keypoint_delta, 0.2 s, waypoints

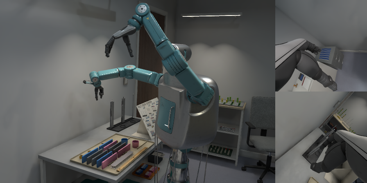R -300 434 1960, -2 100 8, 37 -6 93, 33, tips 15 14 124, 15 80 126, 7 44 74. L -82 44 1159, 0 100 0, 94 0 35, 96, tips 15 12 123, 21 -106 124, 4 -106 125. Base. Camera 750, 1 18 98, 100 -4 0

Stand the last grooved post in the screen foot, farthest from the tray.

R497502496505500492504500502t500499500i500500500m500500500 L500500500
